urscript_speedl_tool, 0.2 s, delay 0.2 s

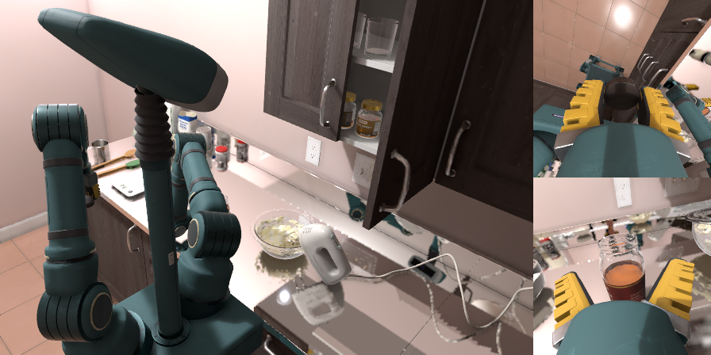R -125 956 1378, 79 0 61, 61 0 -79, 87. L -505 746 1089, 0 100 1, 49 0 87, 44. Camera 1020, 2 51 86, 100 -5 0

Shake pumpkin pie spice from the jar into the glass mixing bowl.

speedl(in_tool([0.000, 0.000, 0.000, 0.00, 0.00, 0.00]), a=5) # right
rq_move(118) # right
speedl(in_tool([0.000, 0.000, 0.000, 0.00, 0.00, 0.00]), a=5) # left
rq_move(154) # left
